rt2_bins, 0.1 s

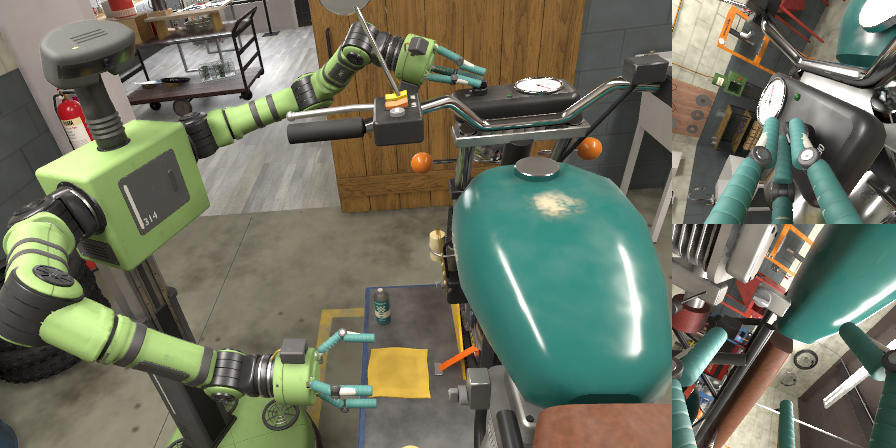R 701 -187 1140, 93 36 -4, -31 85 43, 102. L 730 300 1427, 94 10 -32, -6 -88 -47, 12. Camera 922 -579 1714, -44 71 -55, 89 44 -14

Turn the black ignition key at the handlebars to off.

0 128 128 128 128 128 128 0 128 128 128 128 128 143 255
